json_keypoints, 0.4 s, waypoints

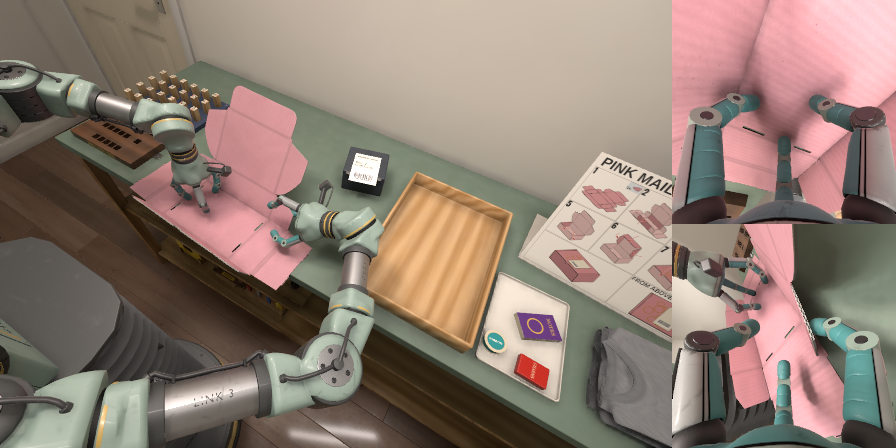R 560 -180 61, -1 89 -46, 1 -46 -89, 63, tips 0 -39 146, 35 20 147, -34 20 146. L 528 58 17, 1 1 -100, -58 -81 -1, 64, tips 0 40 146, 35 -19 146, -35 -20 146. Base. Camera 198 -498 680, 54 25 -80, 50 -87 7
{"right": {"points": [560.9, -286.6, 116.7, 559.6, -160.9, 98.0, 560.8, -199.6, 24.1], "thumb": [0.0, -39.3, 146.5], "index": [35.2, 20.1, 147.0], "middle": [-34.0, 19.5, 146.4]}, "left": {"points": [527.0, 57.5, 137.4, 503.5, 24.3, 16.9, 552.3, 92.5, 17.8], "thumb": [0.0, 40.3, 146.3], "index": [34.6, -19.4, 146.5], "middle": [-34.7, -19.5, 146.4]}, "base": [0.0, 0.0, 0.000]}

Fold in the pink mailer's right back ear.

{"right": {"points": [511.5, -233.5, 137.5, 520.6, -108.0, 122.1, 518.2, -143.8, 48.1], "index": [33.9, 19.6, 146.4], "middle": [-34.0, 20.1, 146.9]}, "left": {"points": [526.2, 60.3, 126.0, 500.7, 25.4, 5.9, 551.5, 95.8, 6.1], "thumb": [0.0, 41.6, 147.4], "index": [32.2, -20.1, 147.2], "middle": [-37.0, -24.8, 148.2]}, "base": [0.0, 0.1, 0.000]}
